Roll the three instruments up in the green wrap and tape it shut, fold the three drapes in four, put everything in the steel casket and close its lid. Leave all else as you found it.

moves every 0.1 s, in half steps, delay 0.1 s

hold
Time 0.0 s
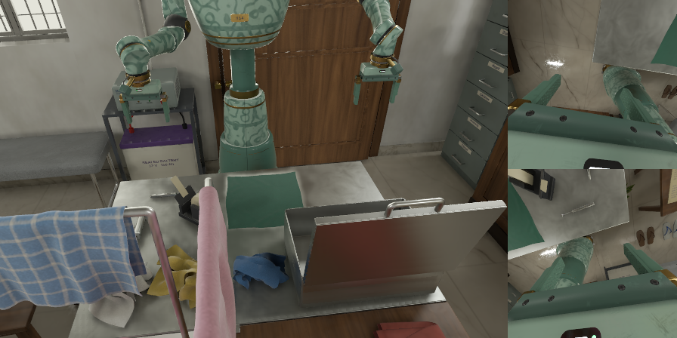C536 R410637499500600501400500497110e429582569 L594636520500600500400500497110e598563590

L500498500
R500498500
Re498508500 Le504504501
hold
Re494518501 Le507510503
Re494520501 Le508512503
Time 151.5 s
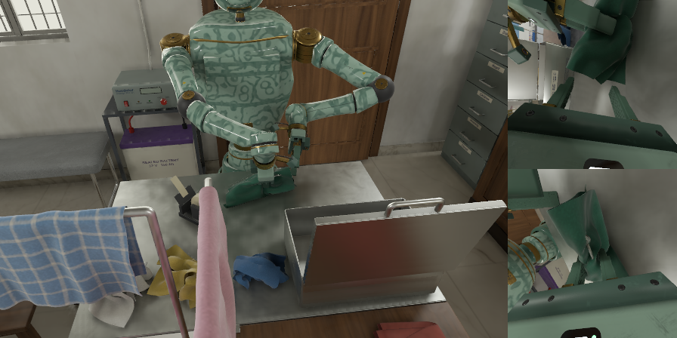C536 R502686480502591541504541409024e446625504 L524680486489551415497585552066e600631531

R500496512518500501500 L438500505477488491500e417584486
R499496508512500502500 L438500505483492494500e422568491
L440500503492494497500e430552494
L439502499495496497500e433544496
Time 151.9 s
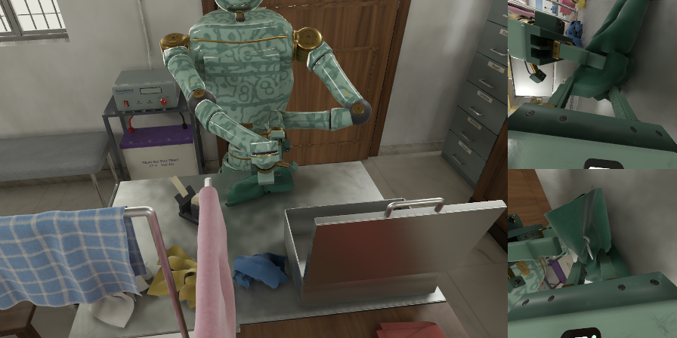C536 R502686483502585553504553415024e454625507 L511680487498538407498593538066e583649527

L439500499497496496500e433538496
L439500501498496498500e433534498
L443500500496496499500e437528499
R500498502 L464500499
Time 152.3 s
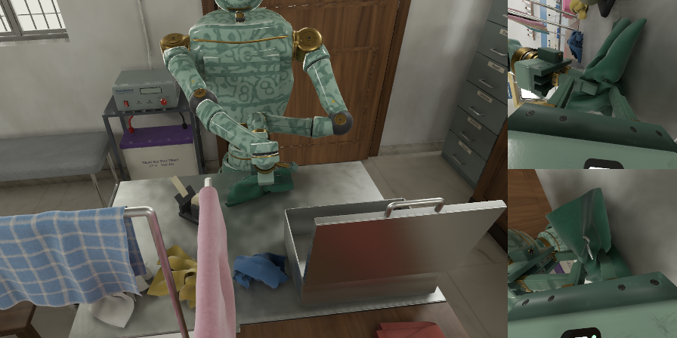C536 R501686483501585553504553415024e454625507 L497681487503535406499594535066e568657526

hold
hold
hold
hold
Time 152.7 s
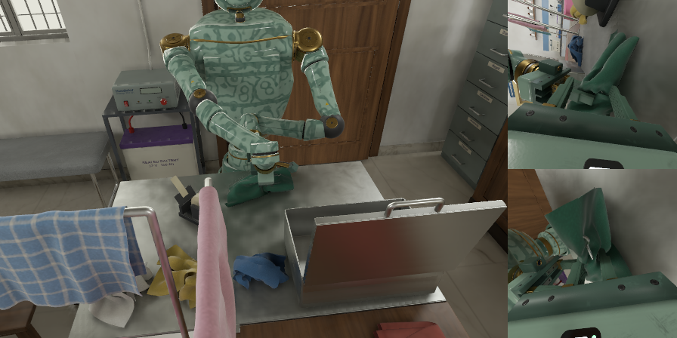C536 R502686483501585553504553415024e454625507 L493681486504534406499594534066e562659526

hold
hold
L500500498
L501502492
L501502490
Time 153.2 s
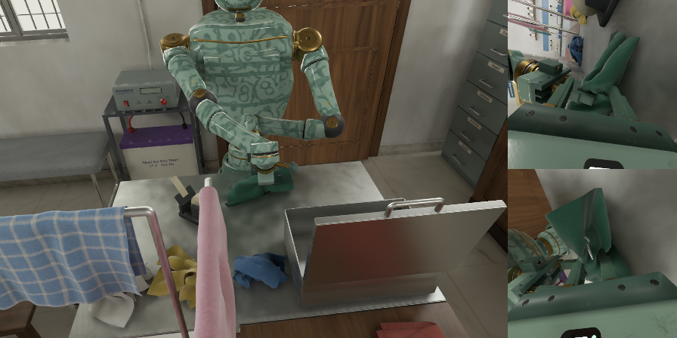C536 R501686483501585553504553415024e454625507 L493681486504534406499594534066e563659526

L501502490
L502502488
R500498502500500500500 L501498504
L501496506
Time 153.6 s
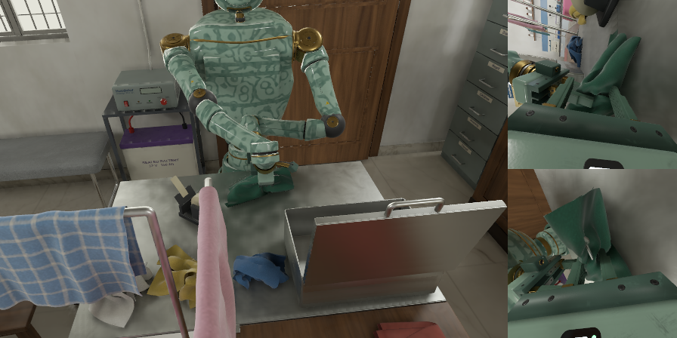C536 R501686482501585552504552415024e454625507 L493682485503535406499594535066e563658525

hold
hold
hold
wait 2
L501496510504500501494
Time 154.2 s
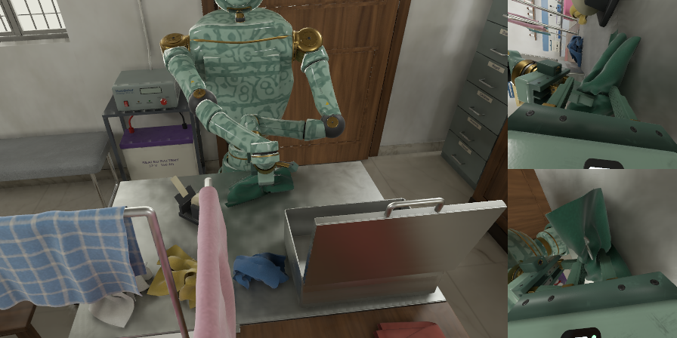C536 R502686483501585552504552415024e454625507 L493681485504534406499594534066e563659526

L509492517506500501500
L532494514506502501500
L555496506507504503500
L565498503507504503500e574458497
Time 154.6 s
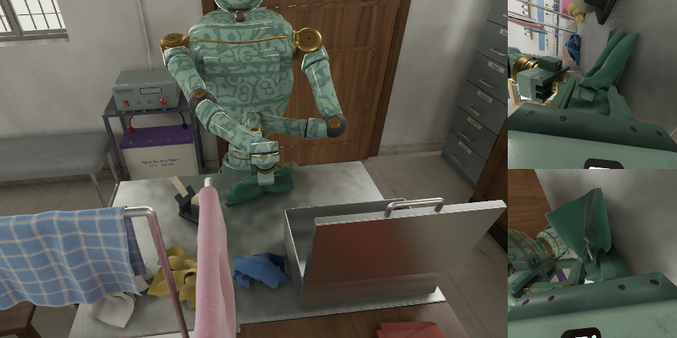C536 R501686483501585553504553415024e454625507 L496680488503538408498592538060e566659527

L567498502506504501500
L567498500506506501500
L567500500507506503500
L558498498513506506500
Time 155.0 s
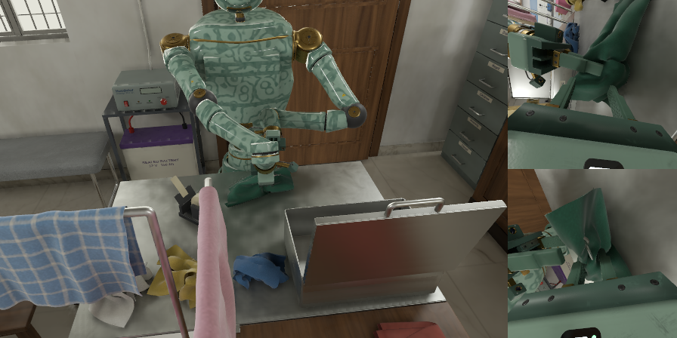C536 R501686483501585553504553415024e454625507 L510680488498542409498591542060e583649528

L550496497521508507500e566426507
L546496495525508506500
L546496495527508508500
L546496495525510508500
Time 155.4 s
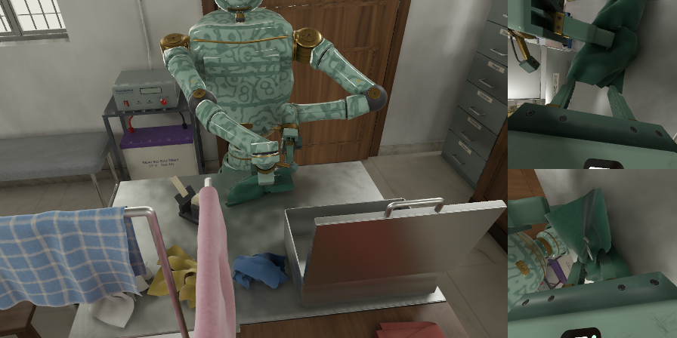C536 R502686483501585553504553415024e453625507 L521680487492552415497585552060e598634530

L546496497525510508500
L544494498525508508500
L542492496525508508500
L531490491529506508500
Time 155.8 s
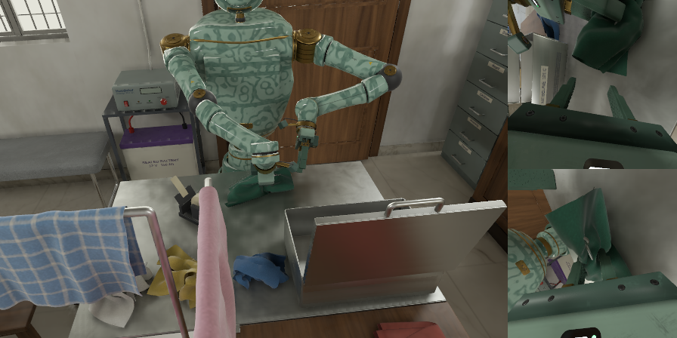C536 R502686483501585553504553415024e453625507 L532679486482568429496572570060e610620540

L516486488533504505500
L510484484533502505500e498454488
L508482487533502505500
L510482488535502505500
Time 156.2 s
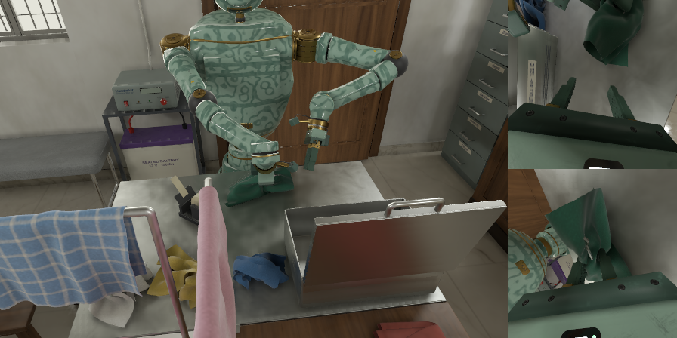C536 R501686483501585553504553415024e453625507 L537677483476582447496553584060e613610542

L510482486535502507500
L510482486535502507500
L508482489533502505500
L503488495521502503500
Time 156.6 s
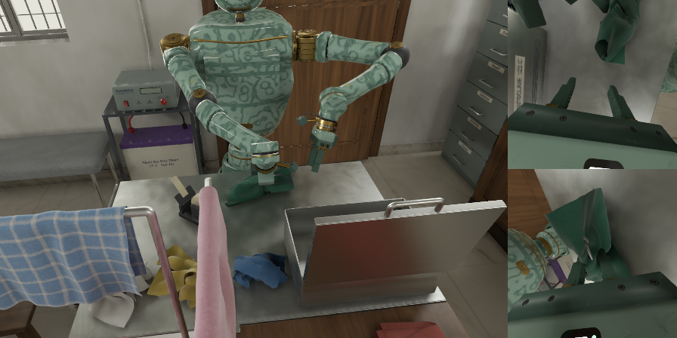C536 R502686483501585553504552415024e453625507 L540673480471591470495530595060e611603539

hold
hold
hold
R499500490490500499500
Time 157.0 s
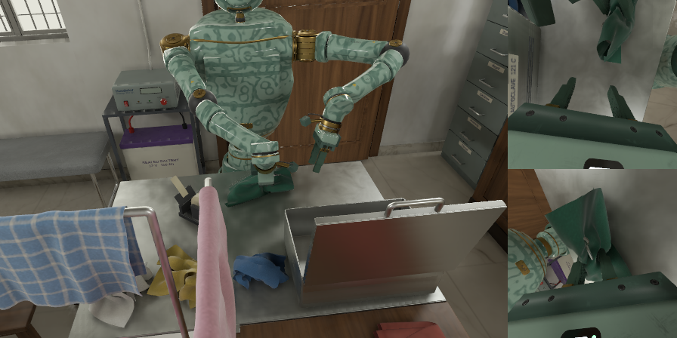C536 R502686483501585553504553415024e453625507 L540671479470593479496521598060e610601537

R499500482478500499500
R501500478473502498500
R501502478473502498500
R501506476474500500500 L500498500
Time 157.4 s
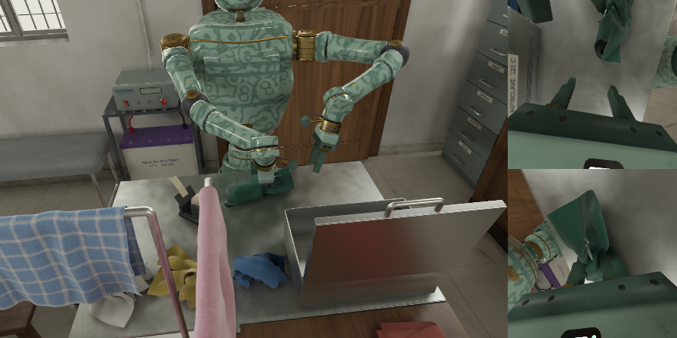C536 R502687479502591541504541409024e447625504 L540671479470593479496521598060e610601537

R500508474472500500500
R500508474471500498500
R501508476473500498500
R501510478478500499500
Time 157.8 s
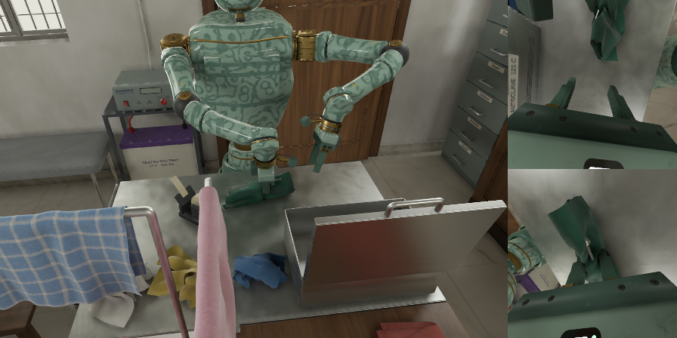C536 R502688474502597523504523403024e441626503 L540671479470593479496521598060e610601537

R499512480480500499500
R499512482482500499500
R499510482484500498500
R500506488490500497500
